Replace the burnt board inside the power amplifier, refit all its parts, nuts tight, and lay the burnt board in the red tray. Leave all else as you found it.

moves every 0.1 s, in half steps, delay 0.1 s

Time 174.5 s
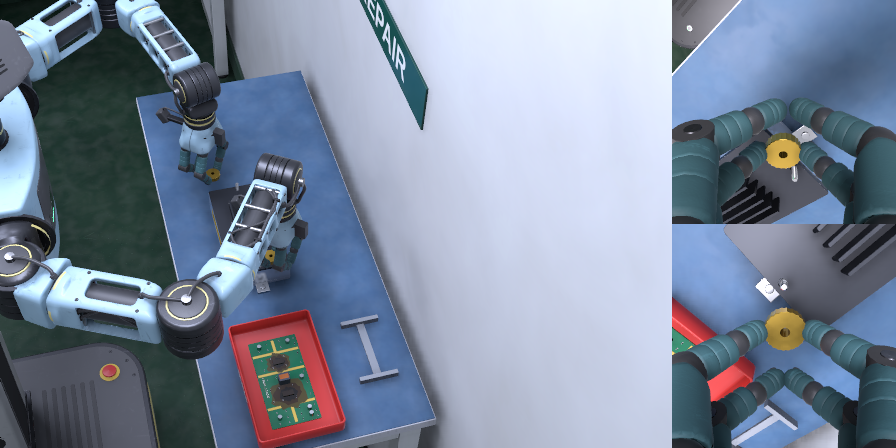C550 R483863539500600500535499594021t519482630i519519631m481507627r481493627e452809468 L446865594499600500534500594001t519511628i519494626m481481630r481518631e399809654

R475500529500388500500 L548490472499394498500
R480508524500410500500 L538500478499414498500
R486518515500442500500 L522512485499446498500
R490520508 L510518492
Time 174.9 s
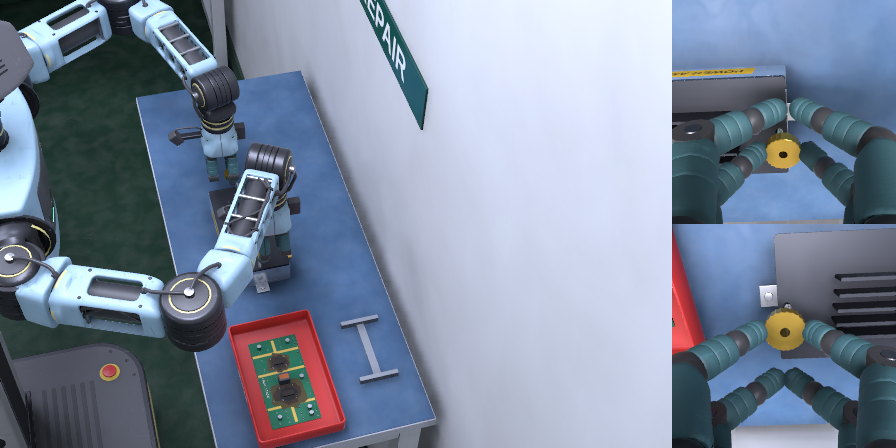C550 R479862544500600500471500596021t519482630i519519631m481507627r481494627e453810472 L454863589500600500473500596001t519511628i519494626m481481630r481518631e405808648

R496516501500490500500 L501514496500490500500
hold
R498502500
hold
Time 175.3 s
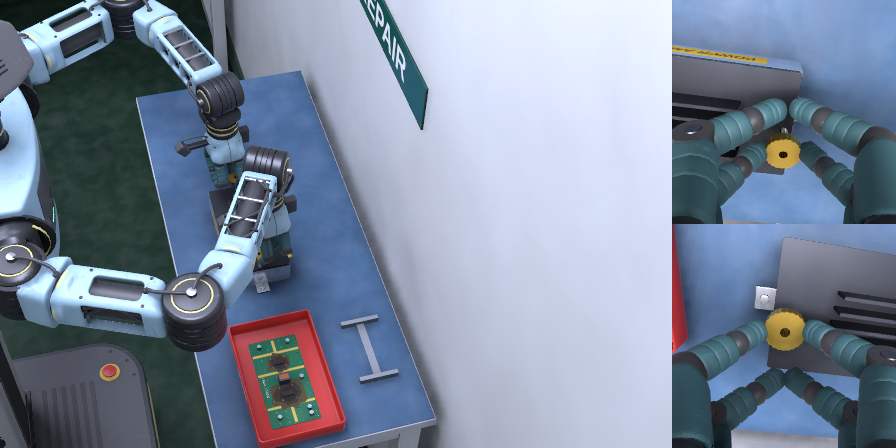C550 R478865545500600500459500591021t519482630i519519631m481507627r481493627e453811472 L456865588500600500462500592001t519511628i519494626m481481630r481518631e406809647

hold
R498498500
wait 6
R498500500500498500500 L500500500500500498500
L501502502
R498504500 L501504502500502498500
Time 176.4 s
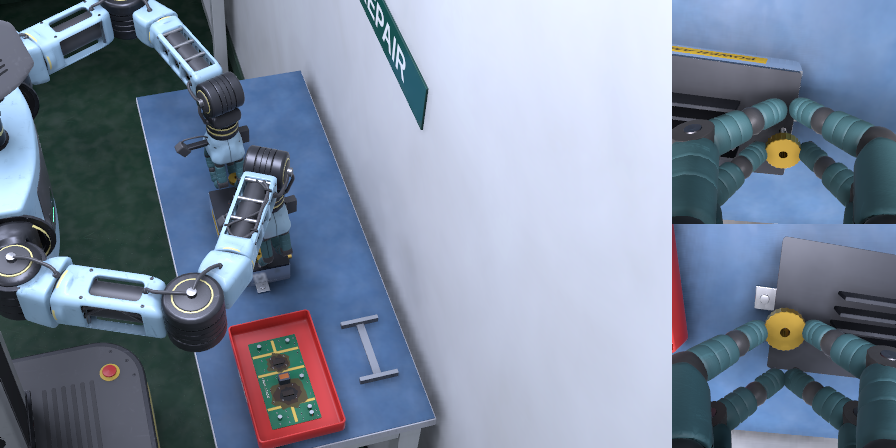C550 R478865545500600500459500591021t519482630i519519631m481507627r481493627e453811472 L456865588500600500461500592001t519511628i519494626m481481630r481518631e406809647

R498506500 L500508502
R498510500 L498510501
R498510500 L498512500
R498512500 L498512500
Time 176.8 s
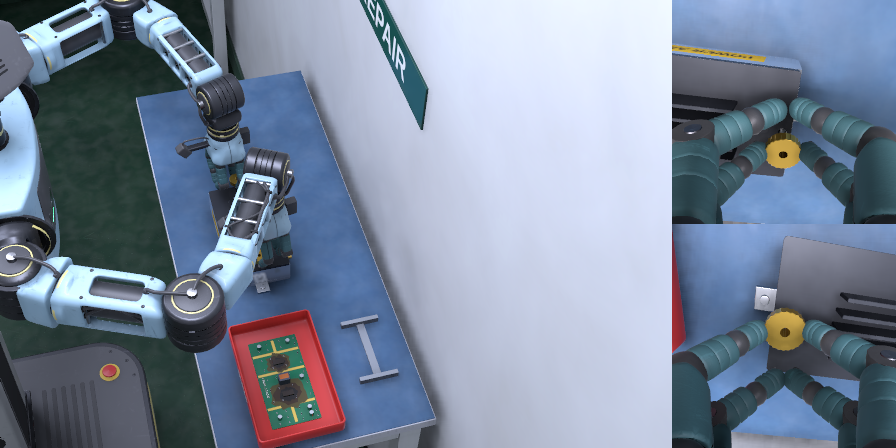C550 R478866545500600500458500591021t519482630i519519631m481507627r481493627e453812472 L456867589500600500462500593001t519511628i519494626m481481630r481518631e406810647

R498512500 L498512500
R498512500 L498510500
R498510500 L498510500
R498508500 L498508500
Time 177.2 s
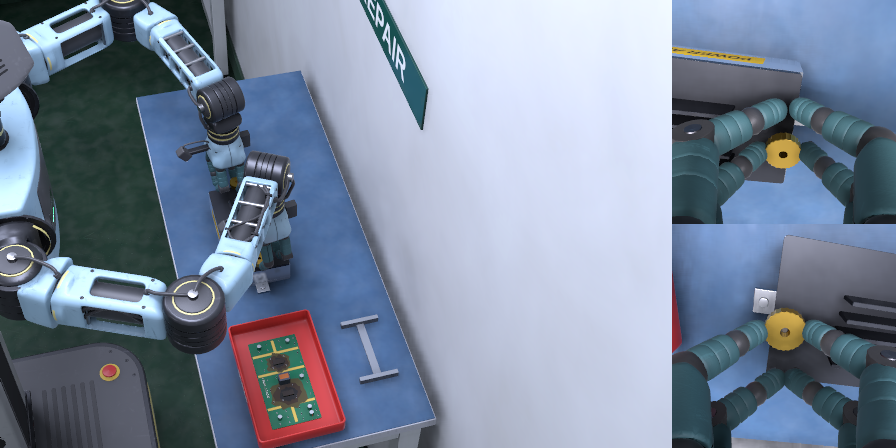C550 R478868545500600500458500591021t519482630i519519631m481507627r481493627e453813472 L456868589500600500462500593001t519511628i519494626m481481630r481518631e406811647

hold
hold
hold
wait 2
R500500492500548500500i500484494m500496498r500504498e501494494 L498500508500548500500t500506503i500489505m500502501r500499501
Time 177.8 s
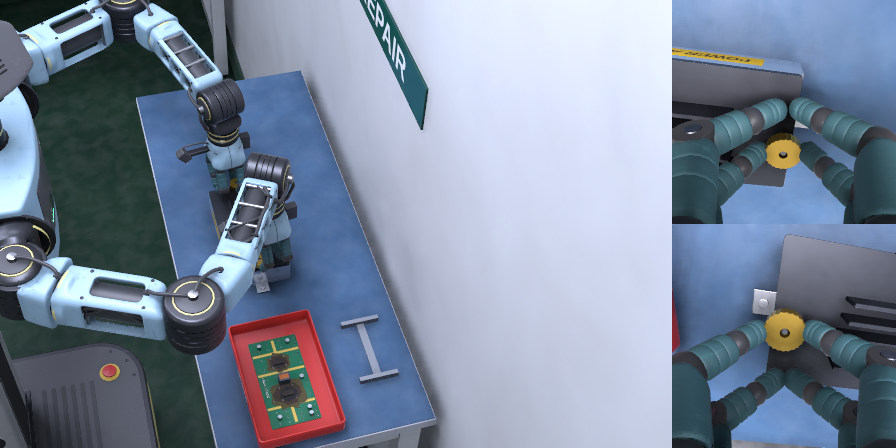C550 R478869545500600500458500591021t519482631i519519631m481507627r481493627e453813472 L456869589501600500462500593001t519511628i519494626m481481630r481518630e406811647

R502500484500596500500t500511496i500482493m500495498r500505498e498494489 L496500516500598502500
R499500479500636500500e496496483 L499500522500636502500m500503501
R495502476500650500500m500495498e495502478 L501500523500650500500m500504500r500497500
R489500477500654500500e495502476 L507498522500654500500m500505499r500496499
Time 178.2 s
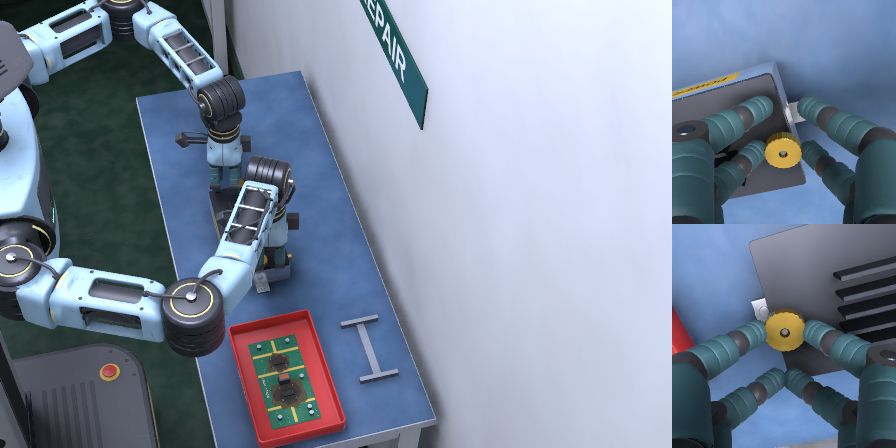C550 R478869543500600500508500600020t519482630i519519631m481507627r481494627e453812471 L456869591500600500513500599016t519517631i519484631m481480632r481520632e405811648

R487500478500656500500e495500480 L511500521500656500500i500499500m500506499r500495499
R482500481500656500500e494500482 L516500518502656500500
R479502485500656500500e496500485 L518500512500658498500r500494499
R476502490500656500500e497500489 L521500507500658498500m500507498r500494498
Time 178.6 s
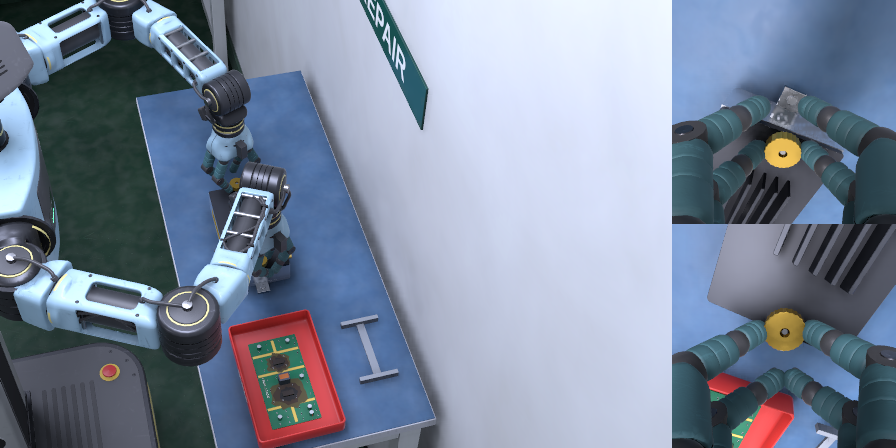C550 R476869539500600500582500558020t519483630i519519630m481507627r481494627e452812467 L458869594499600500584501554018t519517631i519483631m481480632r481519632e404812649

R474500496500656502500e498500493 L522500503500658498500m500508498
R475500500500656502500e500502498 L523500497500656498500r500493498
R474502506500654500500e501502502 L522500493500656498500m500508497r500493498
R477502511500654500500e502504509 L519500488500656498500m500509497
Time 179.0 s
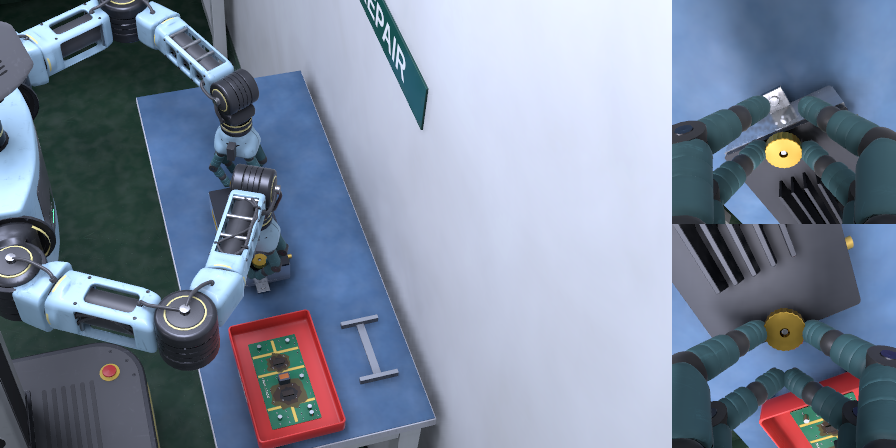C550 R472869539500600500597500474020t519482630i519519630m481507627r481494627e451812465 L462870595500600500595500469018t519517631i519483631m481481632r481519632e406812647

R480502516500656500500e505502514 L516500483500656498500r500492497
R483500519500656502500e506502518 L511498480500656498500m500509497
R488502518500640502500t500508498i500487496m500497499r500503499e506502518 L507498479500640500500t500506500i500494500m500504497r500497497
R494502507500558500500t500503500i500496499m500499500r500501500e502500509 L502498490500560500500t500509500i500491500m500500497r500501498
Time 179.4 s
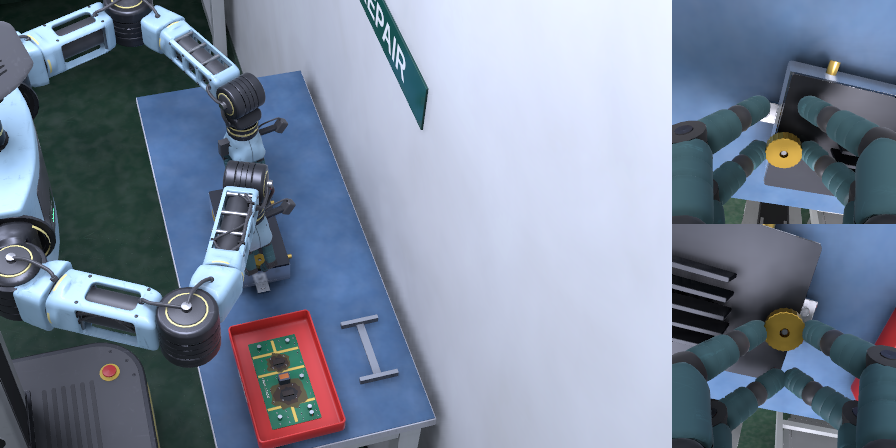C550 R469869541500600500543500410020t519482630i519519630m481507627r481494627e452812466 L465870592500600500537500407018t519517631i519483631m481481632r481520632e408812645

R500502492500464500500t500499500i500501500m500501500r500499500e500502498 L497498505500466500500m500498498r500502498
R506500483500390500500t500497500i500503500m500503500r500497500e497500489 L492498517500390498500m500498498
R513500480500356500500t500495499i500505500m500505500r500495500e497502489 L485498519500356500500m500498499r500503500
R516498483500344500500t500493499i500508500m500512502r500487502e498500491 L482500516500346500500m500496501r500504501
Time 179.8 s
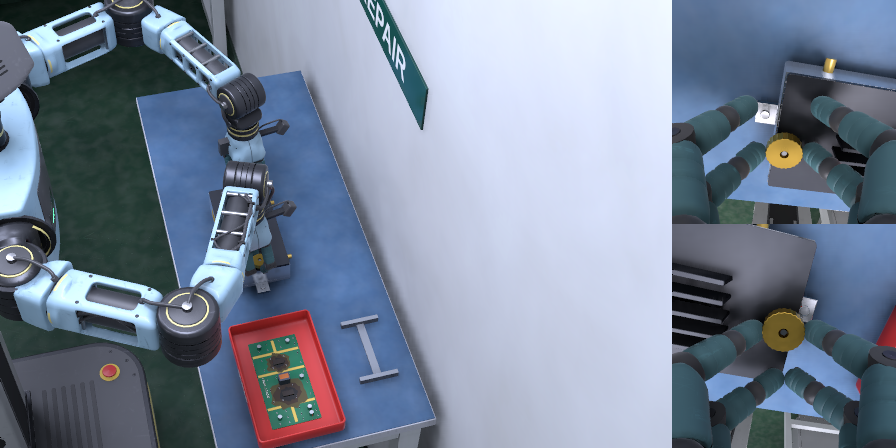C550 R469870541500600500547500412025t519480631i519521631m481508627r481492627e452812466 L465870592500600500541500409035t519525631i519475631m481479630r481521630e408812644

R520498486500342500500t500494500i500506500m500513503r500486503e499500498 L478500513500344500500m500496502
R522498493500342500500t500498501i500501500m500512503r500488503e500500500 L475500508500344500500
R523500497500342500500r500492502e502502507 L474498504500344500500
R524500504500342500500m500505501e503502511 L474498498500344500500
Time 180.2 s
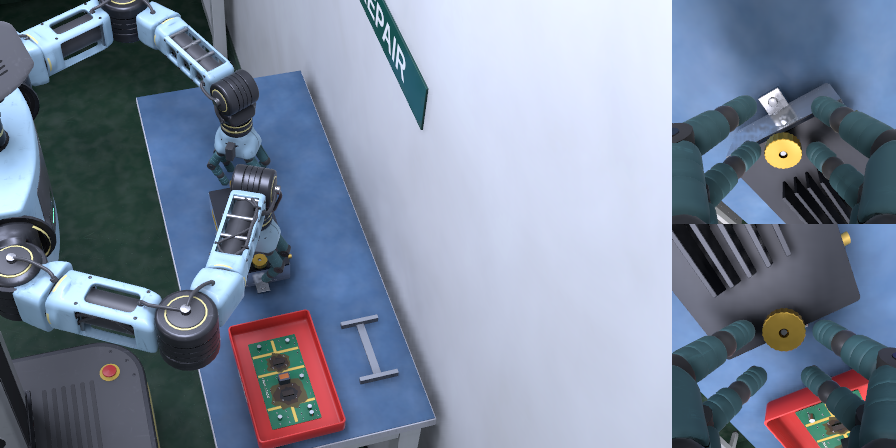C550 R473870538500600500600500491037t519473631i519527631m481522630r481478630e451812465 L461870595500600500599500484036t519526631i519474631m481475631r481525631e406812647

R521498507500342498500e504500515 L475498494500344500500
R520498513500342498500e505500520 L478500489500344502500
R514498518500342498500t500505500i500496501m500496501r500504501e508502525 L479500483500344502500t500495500i500505500m500505500r500496500
R511498521500342500500i500496500r500504500e506502526 L484500480500344502500
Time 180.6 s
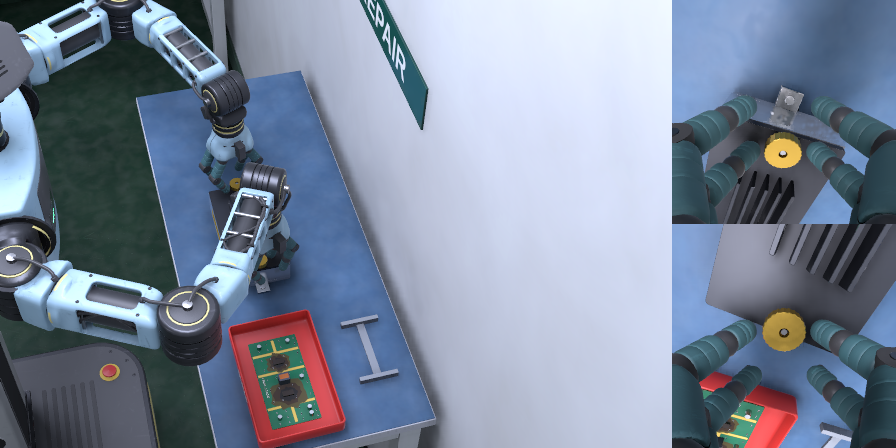C550 R477869540500600500570500572035t519474631i519525631m481525631r481475631e452812467 L458870594500600500576500566035t519526631i519474631m481475631r481525631e404812649

R506498524500342500500t500505500i500495500r500505500e506502526 L487498476500342500500t500495500i500505500m500505500r500496500
R500500525500340500500t500505500i500495500m500495500r500505500e506502526 L494498476500342500500t500495500i500505500m500505500r500496500
R495500521500358500500i500495500e505500522 L497498479500358500500i500505500m500504500r500496500
R496500509500440500500t500505498i500494498m500493497r500506498 L498500491498440500500t500499500i500502500m500502500r500499500
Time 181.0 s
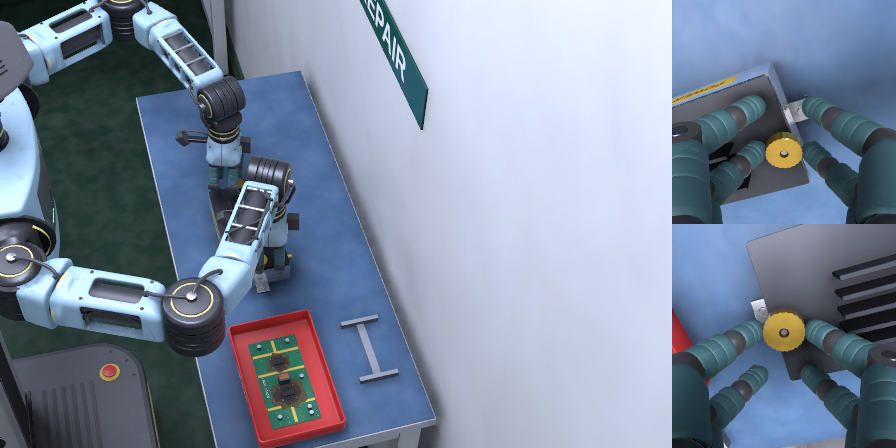C550 R478869543500600500499500600025t519479631i519521631m481520631r481480631e453813471 L456870591500600500508500600024t519520631i519480631m481479631r481521631e405811648

R499498494500536500500t500509496i500487495m500487495r500512495 L499500506498534500500t500497498i500507497m500508497r500493498
R500498482500610498500t500512495i500481492m500482492r500517492 L498500518500606500500t500492497i500513495m500515494r500486495
R497498477500642498500m500487494r500513494e496498481 L501498521500638500500t500489496i500517493m500520492r500481493e489496510
R492498475500652500500t500513496i500481493m500491497r500509497e495496478 L505498522500648500500t500492497
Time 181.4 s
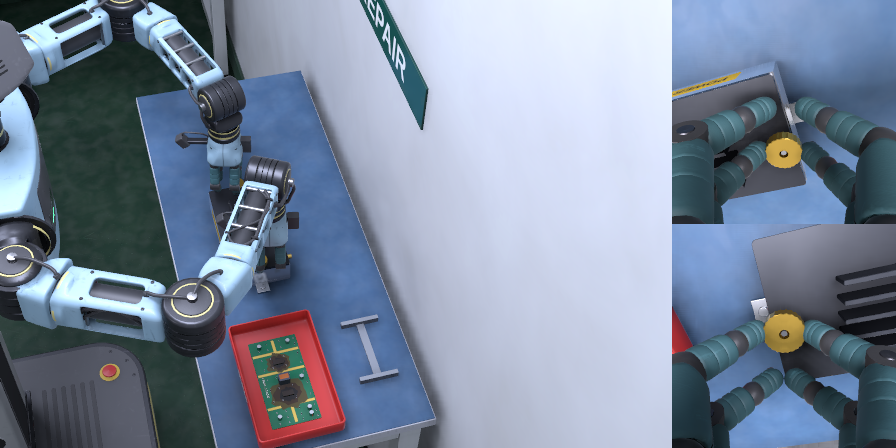C550 R478870543500600500503500600020t519482630i519519631m481506626r481493626e453813471 L456870591500600500511500599007t519513629i519490628m481481631r481519630e405812648

R487498476500656500500e496498481 L509498521500650500500t500506503i500490504m500502500r500498501
R482498479500656500500e495500480 L514498518500652498500r500498501
R479498485500656500500e496500483 L517498514500652498500m500503500
R476498488500656500500t500510496i500484494m500497498r500503498e497500487 L520500509500652498500r500496500
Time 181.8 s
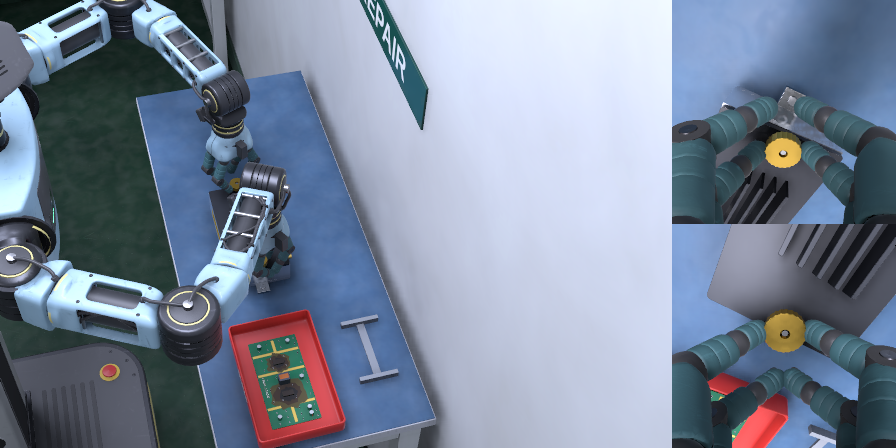C550 R476870539500600500578500562020t519483631i519519631m481506627r481494627e452813467 L458869594500600500582500558013t519515631i519486630m481480632r481520632e404811649

R475498494500658500500t500507498i500487496m500499500r500501500e498502491 L521500505500652500500t500501500m500505499r500495499
R473498500500658500500t500506498i500489496m500502500r500498500e499502496 L521500499500652500500m500506499
R474498504502658500500i500490497m500502501r500498501 L520500495500652498500r500495499
R477500509502658500500t500505498i500491497m500502501r500497501 L519500488500652498500m500507498
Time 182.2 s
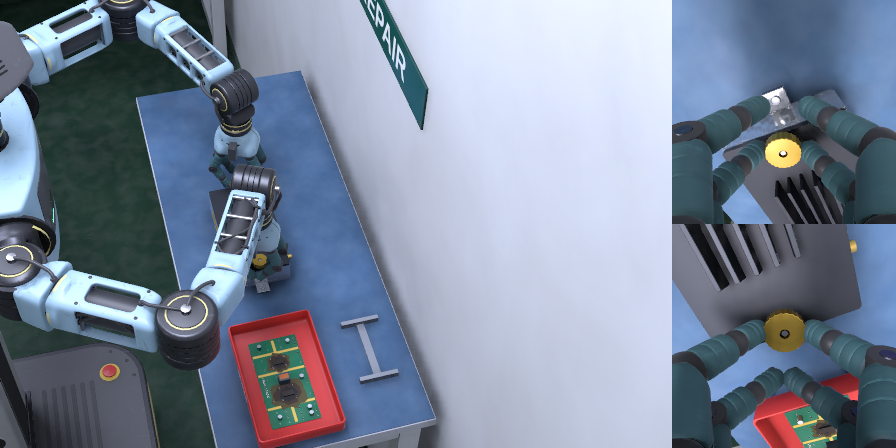C550 R473870539500600500598499479021t519482631i519519631m481507628r481492628e451813465 L462870595499600500597501476018t519517631i519483631m481480632r481519632e406811648

R478500513502656500500t500506498i500489496m500501500r500499500e504500509 L516500485500652498500r500494498
R481500518500656500500t500508498i500487496m500498499r500502499e504496515 L512500482500652498500m500508498
R487498520500648502500t500510497i500485495m500495498r500506498e505496520 L509500480500646498500r500493498
R490498514500608500500t500512496i500483494m500493497r500507497 L506500485500606500500m500509498
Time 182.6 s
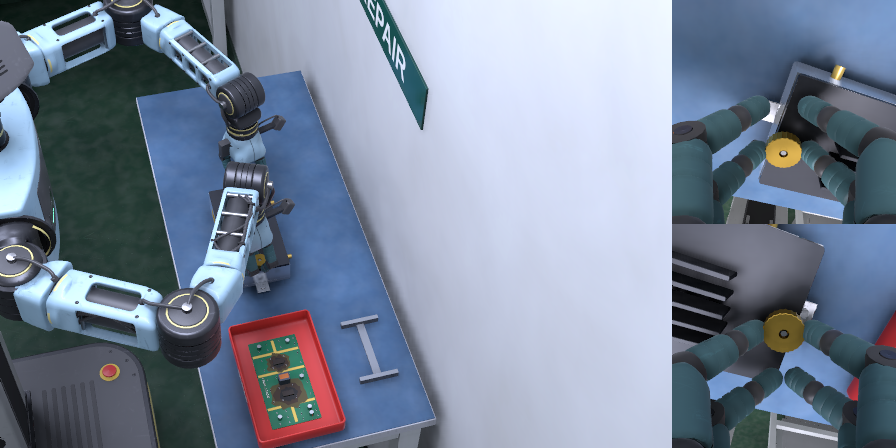C550 R470870541500600500546500411021t519482631i519519631m481507628r481492628e452813466 L465870592500600500546500411018t519517631i519483631m481481632r481519632e408812645

R494498509500562500500t500511496m500495498r500505498 Lr500492497
Rt500510497i500486495m500498499r500502499 L499500496500522500500m500509497
Rt500508498i500488496m500499500r500501500 Lm500509497r500491497
Ri500489496m500501500r500499500 Lm500510497
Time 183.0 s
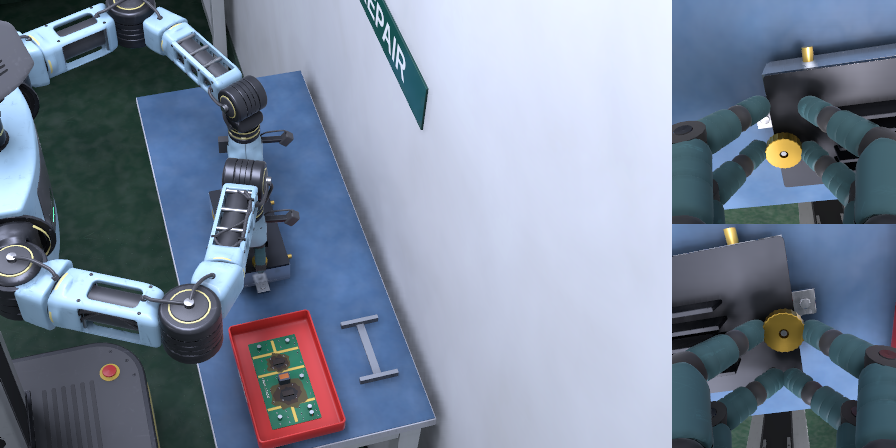C550 R469870543500600500511500401021t519482631i519519631m481506627r481493627e452813468 L465870591499600500512500401018t519517631i519483631m481481632r481519632e409812643

Rt500507498i500490497m500502501r500498501 Lr500490497
R499498496500472500500t500504499i500495499m500501500r500499500 L497498503500474498500t500509500i500491500m500501497r500500498
R501498488500426500500t500500499i500499500m500499500r500501500 L495498511500430498500m500500497r500501498
R505498481500382500500t500498500i500502500m500501500r500499500 L492498517500386500500i500493500m500499497r500502498
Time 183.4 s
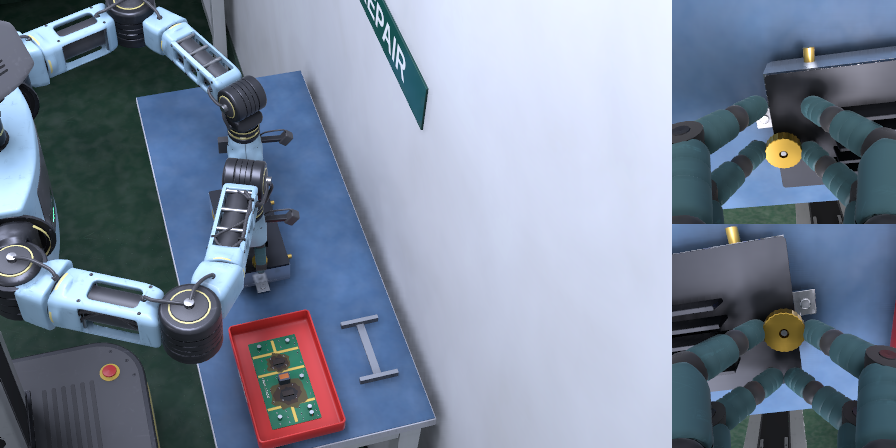C550 R469870542500600500517500402022t519481631i519519631m481508628r481492628e452813468 L465870591500600500518500402026t519521631i519479631m481480631r481520631e409812643

R510498478500356500500t500496500i500504500m500503500r500497500e497500485 L487498520500362500500m500498499r500502499
R515500481500346500500t500493500i500507499m500512501r500488501e497498489 L482500516500352500500m500498500r500503500
R518500486500344500500t500493500i500507499m500514502r500487502e498496493 L478500513500350500500m500498500r500504501
R521500491500344500500t500497500i500502500m500513503r500488503e500498498 L475500508500348500500m500497501
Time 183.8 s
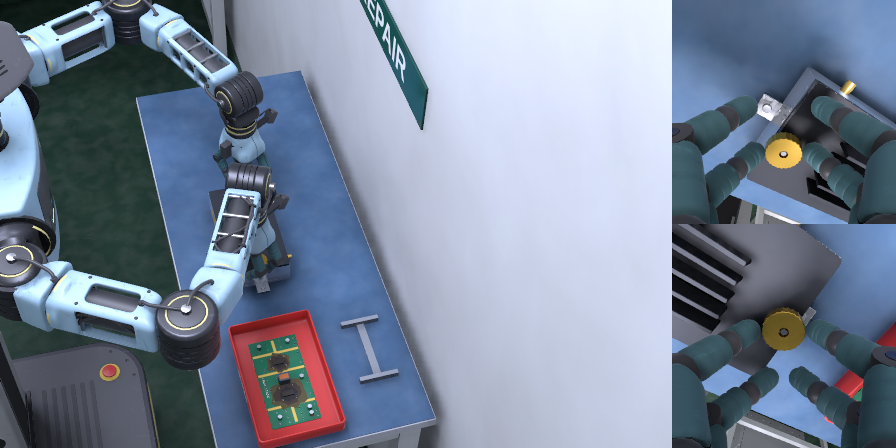C550 R471870539500600500582500442033t519475631i519525631m481514628r481486628e451813465 L463870594500600500580500440035t519526631i519474631m481478629r481523630e407812646

R522498495500344500500r500492502e501500504 L476498505500348500500
R522498501500344500500t500501500m500505501e504500509 L475500500500348500500m500497502
R523498506500344500500e504500515 L475500494500348500500m500498501
R520498511500344500500r500498500e506500518 L476500490500348500500
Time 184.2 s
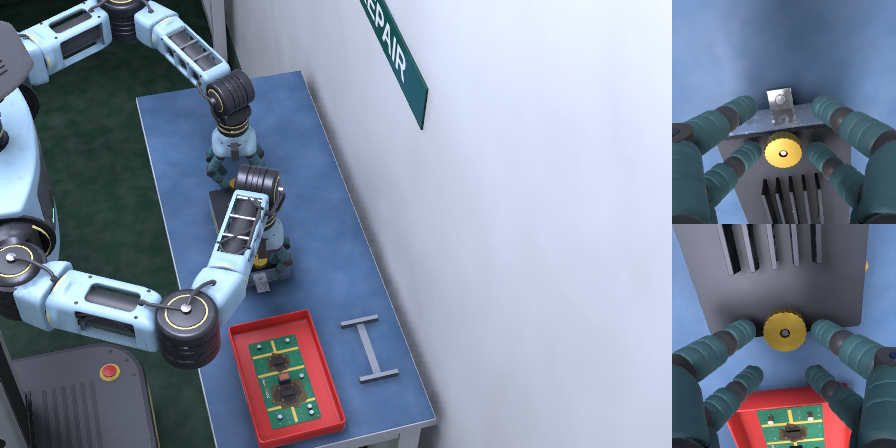C550 R474870538500600500599500515036t519474631i519526631m481524631r481476631e451812465 L460870595500600500599500511035t519526631i519474631m481475630r481525631e405812648

R517500516500342500500e507502522 L479498487498348500500
R512500519500342498500t500505500i500495500m500496500r500504500e506502524 L484498482498348500500t500495500i500505500m500505500r500496501e503494497
R509498523500342498500e506502524 L487498478498348500500
R503498523500344500500t500505500i500495500m500496500e506502526 L491498477500348502500t500495500i500505500m500505500r500496500
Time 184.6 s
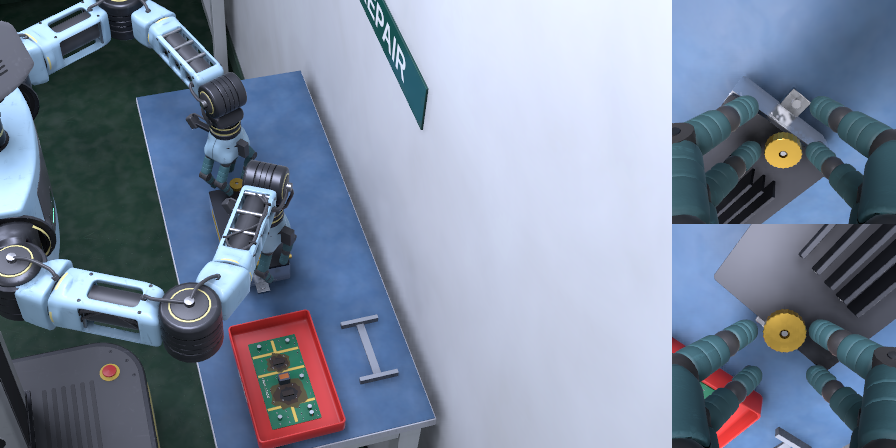C550 R478870541500600500541500591031t519476631i519523631m481523631r481477631e452813468 L457870593501600500548500588031t519523631i519476631m481476631r481524631e404812649

R498498524500344500500t500505500i500495500m500496500r500504500e506500526 L497500477500348502500t500495500i500505500m500505500r500495500
R496500516500396500500i500499500m500496500r500504500 L499500485500400502500t500499499i500503499m500502499r500497499
R500500502500490500500t500502499i500495498m500496499r500504499 L498500500500492500500t500496498i500508497m500508497r500491497
R499498487500580500500t500507498i500488496m500490497r500510497 L497500512500578500500t500492497i500514495m500515495r500485495
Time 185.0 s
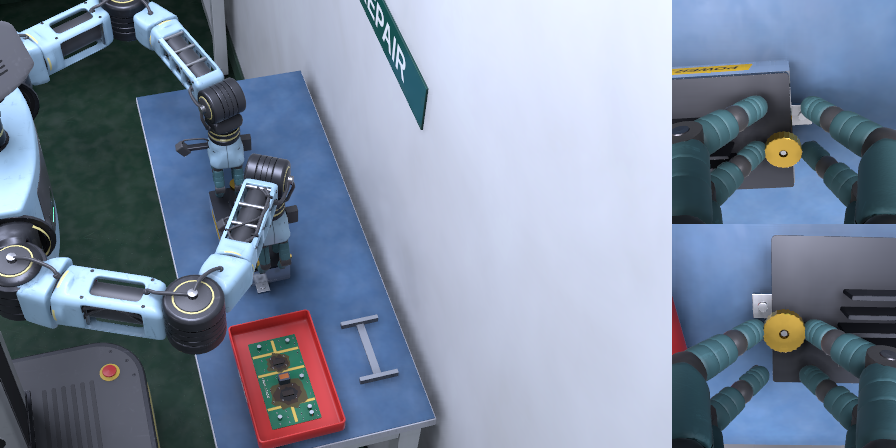C550 R478870545500600500468500595024t519481631i519521631m481519631r481482631e453812472 L456870589500600500478500597021t519519630i519482631m481480631r481520631e406811647

R499498479500632500500t500511496i500481493m500484494r500516494 L499498520500630500500t500489496i500516493m500519493r500481492
R494498476500652500500t500512495i500482493m500486494r500514494e495500476 L503498521500650500500t500492497i500512495r500482493
R490498475500656500500t500514495i500480492m500489495r500511495e495496476 L507498522500656500500t500497499i500506498
R485498478500658500500m500493497r500507497e495496478 L512498519500656500500i500502499
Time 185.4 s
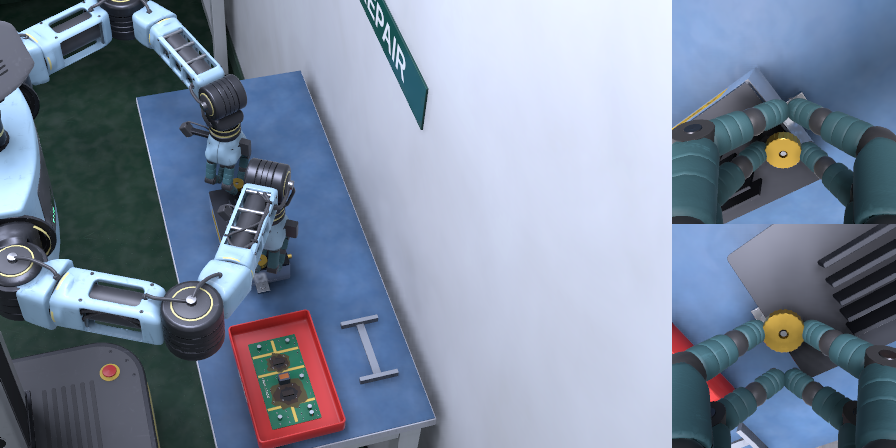C550 R478870542500600500535500594020t519482630i519518631m481506626r481494626e453813470 L457870592500600500544500590000t519509627i519496625m481481630r481518630e405811648

R480498481500658500500m500494498r500506498e495498480 L517498516500656500500t500505502i500493503m500509497r500491497
R477498486500658500500e496500485 L520498511500656498500t500508503i500488504m500503499r500498499
R473498491500658500500e497500489 L521498505500658498500t500506502i500492503m500506498r500494498
R472498497500658500500e498500493 L522498501500658498500t500498499i500503499m500514495r500487495
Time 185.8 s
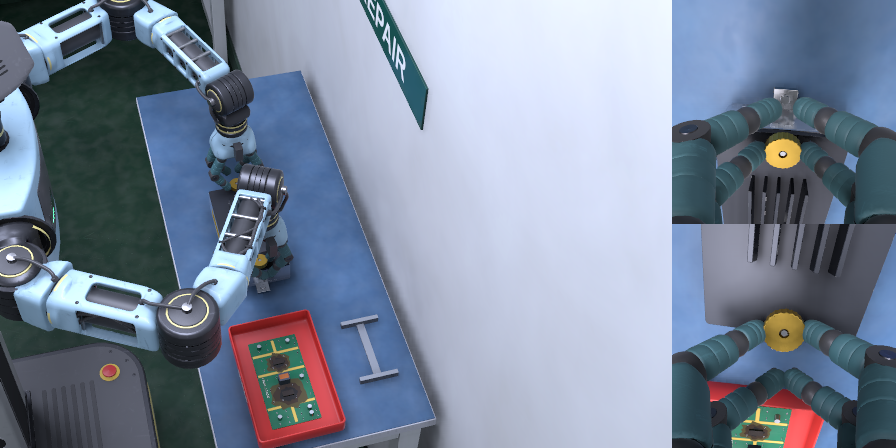C550 R475870539500600500595500532020t519482630i519518631m481506627r481494627e452813466 L460870595500600500597500524010t519515629i519489628m481480631r481519631e405811648

R473498502500658500500e500500498 L522498495500656500500t500492497i500511496m500519493r500481493
R473498508500658500500t500512496i500481493m500496498r500504498e501500504 L521498491500656500500i500510496r500482493
R476498513500658500500t500511496i500482493e504502509 L518498486500656500500m500518493
R479498518500658500500i500483494m500497499r500503499e505502514 L512498482499658498500i500502499
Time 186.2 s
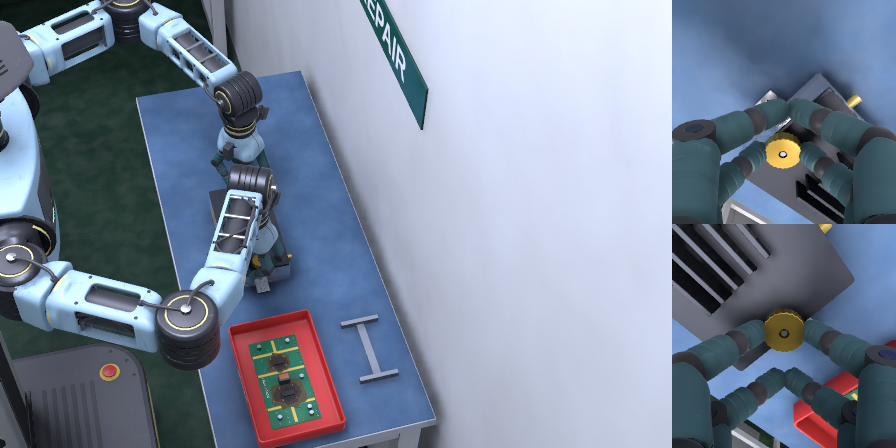C550 R471870539500600500585500447020t519482630i519519631m481506627r481494627e451812465 L463870594499600500580501440000t519509627i519496626m481481630r481518630e407812646

R485498521502660500500t500510497e506502518 L509498480499658498500t500508504i500487506m500502501r500499501
R490498514502606500500t500505498i500491497m500499499r500501499 L504498484499604498500t500516504i500479506m500493501r500509501
R496498501500512500500t500501500i500500499m500500499r500500499 L498498500500510500500m500491500r500509500
R503498488500424500500t500498500i500502500m500502500r500498500 L493500511500422500500i500488501m500492500r500509500
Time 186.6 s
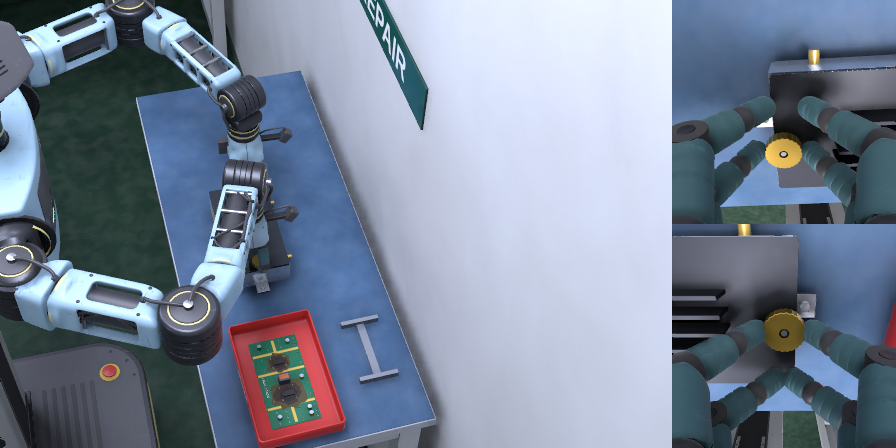C550 R469870542500600500525500403021t519481631i519519631m481507627r481493627e452813467 L465870591500600500518500402021t519520631i519483631m481478631r481522631e409812644

R509498482500372500500t500496500i500504500m500504500r500496500 L488498518500370500500m500497500r500503500
R513498480500352500500t500493500i500507500m500511502r500489502e497500487 L483498519500350500500m500501500r500499500
R518500484500348500500t500493500i500507500m500513503r500487503e498498493 L480500516500346500500
R521500489500346500500t500497500i500503500m500512503r500488503e500496498 L476500513500344500500
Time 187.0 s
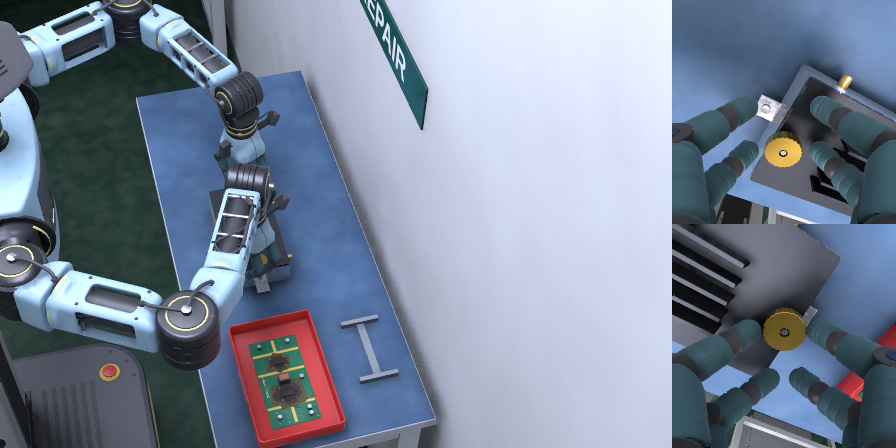C550 R471870539500600500579500439033t519476631i519525631m481514628r481487628e451813465 L464870594500600500576500435034t519525631i519475631m481474631r481527631e407812646

R522500495500346500500m500509502r500491502e501498502 L476500506500344500500
R523498499500344500500i500499500e502498509 L475498502500344500500
R521498505500344500500r500496501e505500514 L474498496500344502500
R520498509500344500500i500499500m500502501e506500518 L476500490500344502500
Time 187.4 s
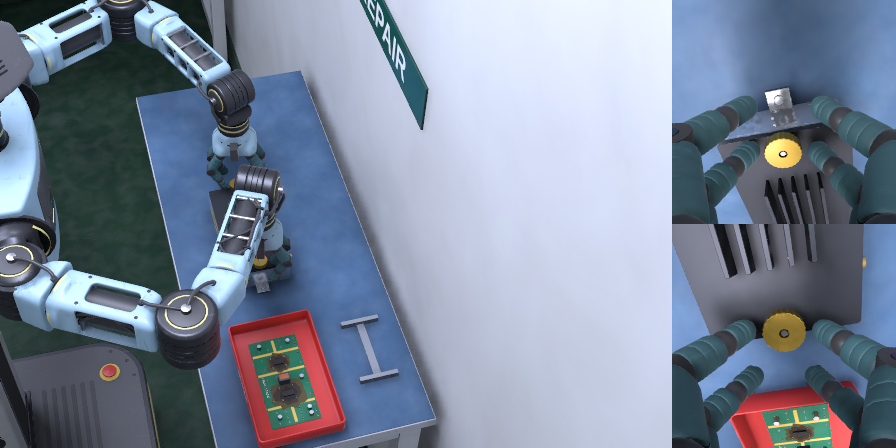C550 R475870539500600500598500521036t519474631i519527631m481524630r481476630e451812465 L460870595501600500599499516035t519525631i519475631m481474631r481526631e405812648

R517498514500344498500e507502522 L477500484500342502500
R514498518500346498500e506502524 L482500481500342500500
R509500521500346498500e508502525 L487498478500344500500e508494492
R505498524500346500500t500505500i500495500m500495500r500505500e506500526 L491498477500344500500t500495500i500505500m500505500r500495500e508494492
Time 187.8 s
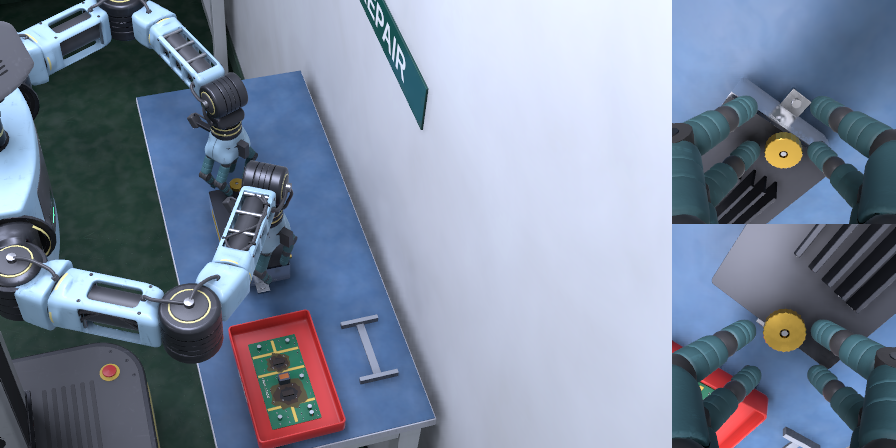C550 R478870541500600500547500588036t519474631i519526631m481526631r481475631e452813468 L457870593500600500550500587035t519525631i519475631m481474631r481526631e404812649

R498498524500344500500e508500525 L495498476500344500500e511494488
R497498520500370500500t500504500i500495500m500495500e505500522 L499500479498370500500t500495500m500505500r500495500
R497500514500416500500t500504500i500495500m500495500r500505500 L499500485498416500500t500495500i500504500m500505500r500495500
Rt500502500i500498500m500498500r500502500 Lt500499500i500501500m500502500r500498500
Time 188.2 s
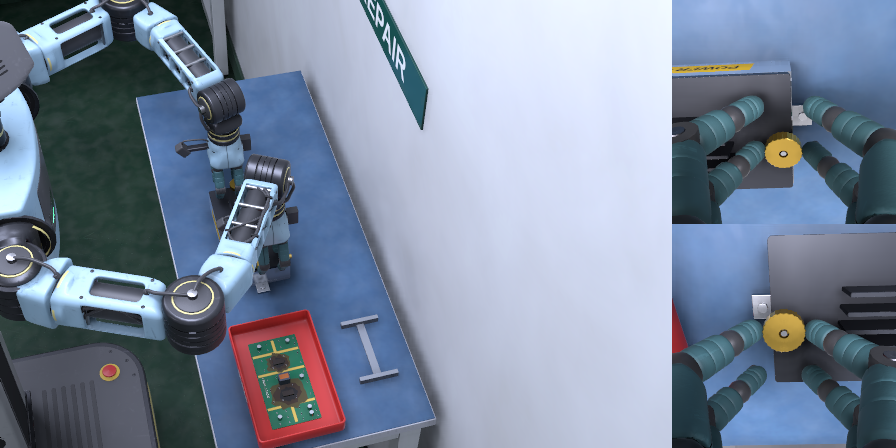C550 R478870545500600500468500595026t519479631i519521631m481521631r481479631e453812472 L456870589500600500472500596025t519520631i519479631m481479631r481521631e406811647

Rt500503499i500495498m500494498r500505498 L499498498500486500500t500496499i500506499m500507498r500493498
Rt500507498i500488496m500488496r500511496 Lt500493497i500512496m500513495r500487495
Rt500512496i500481493m500482493r500517493 Lt500488495i500518493m500520492r500480492
Lt500491496
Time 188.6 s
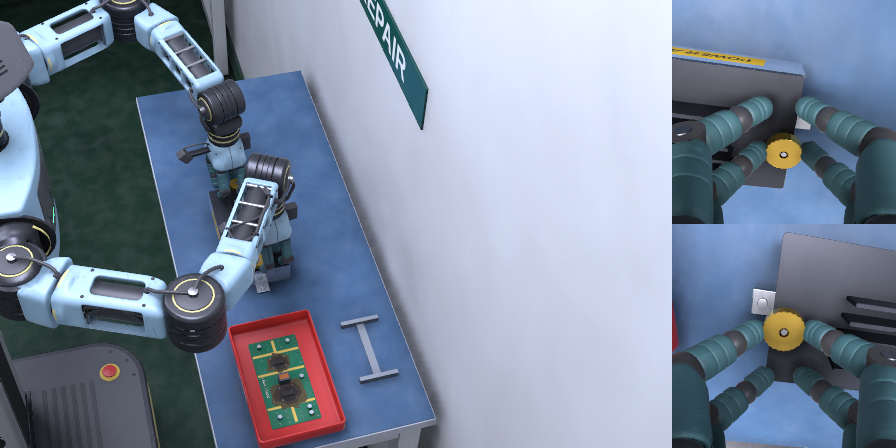C550 R478870545500600500459500591022t519481630i519519630m481512629r481487629e453813473 L456870589500600500461500592010t519513629i519487629m481481631r481519631e406811647

R497498497500508500500t500513496i500480493m500490496r500510496 L498498501500508500500t500496498i500508496
R498498491500548500500 L496498507500550500500t500509504i500488505m500501500r500498500
R500498484500596500500 L496498516500596500500
R497498477500632500500e496500481 L497498522500634500500m500502500r500497500
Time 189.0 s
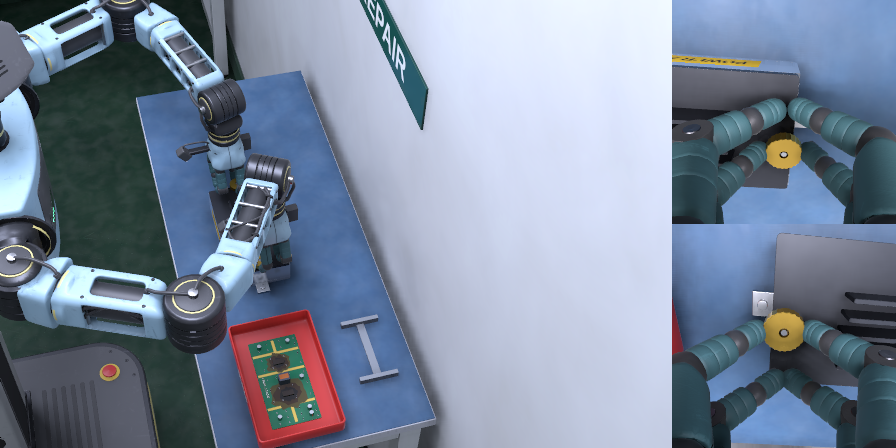C550 R478870545500600500471500596020t519482631i519518631m481506627r481494626e453813472 L456870589500600500474500597006t519513629i519491628m481481631r481519631e406811647

R494498476500648500500t500512496i500482493m500495498r500506498e495500478 L501498523500650500500m500504500
R489498477500652500500t500511496i500483493m500496498r500505498e495498478 L505498522500654500500r500496500
R485498478500654500500t500510497i500484494m500497499r500503499e495500478 L509500521500656498500m500505500r500495500
R480498481500656500500t500509497i500485494m500498499r500502499e495500480 L514500518500656498500m500506499
